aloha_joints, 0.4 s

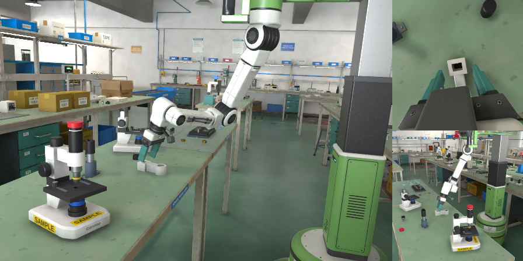R joints 37 26 -100 104 5 -95 80, 748 190 61, 34 -9 -94, -25 -97 0, 64. Torso joints 571. Base. Camera 238 1371 422, 25 -95 -19, -97 -26 5
[0.646, 0.448, -1.740, 1.812, 0.086, -1.657, 1.394, 0.69, 0.571, 0.000, 0.000, 0.000]

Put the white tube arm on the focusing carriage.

[0.628, 0.453, -1.738, 1.702, 0.090, -1.556, 1.401, 0.26, 0.570, 0.000, 0.000, 0.000]
